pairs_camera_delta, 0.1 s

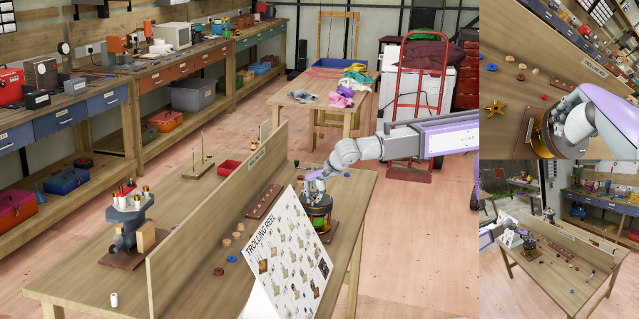R 250 138 1764, 0 94 35, -71 -25 66, 5, tips 8 38 120, 24 59 122, 6 58 121, -8 29 69, -16 30 60. Base. Camera 907, 0 -93 -36

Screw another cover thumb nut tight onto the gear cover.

position x=-1 y=-1 z=-1 rotation rx=+0.8 ry=+28.5 rz=+10.8 grip=-5 thumb thumb_x=+13 thumb_y=+21 thumb_z=-9 index index_x=-2 index_y=-11 index_z=-3 middle middle_x=-1 middle_y=-10 middle_z=-4 ring ring_x=+0 ring_y=-1 ring_z=-4 little little_x=+0 little_y=+0 little_z=-2 | base forward=+0 left=+0 turn_left=+0.0
